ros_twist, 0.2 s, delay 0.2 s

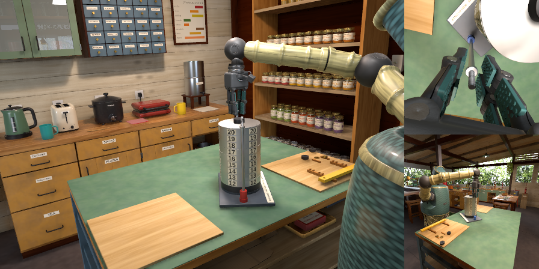R 806 -30 292, 0 1 -100, -7 100 1, 24. Camera -212 561 529, 88 -38 -27, -41 -91 -6

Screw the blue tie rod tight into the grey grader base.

twist: {linear: {x: -0.001, y: 0.000, z: -0.001}, angular: {x: 0.00, y: 0.00, z: 0.02}}
gripper: {position: 0.000}
